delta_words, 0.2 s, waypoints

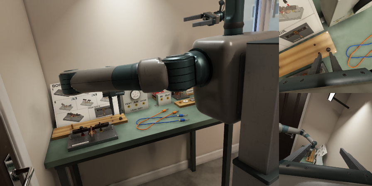R 319 -16 1250, -99 7 -14, -15 -28 95, 128. L -192 473 1064, 0 100 0, 100 0 2, 34. Base. Camera 546, -3 32 95, 99 10 0

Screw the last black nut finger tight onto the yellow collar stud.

R right 1 tipaway 0 L right 15 down 13 away 13 ccw 14 B500500500
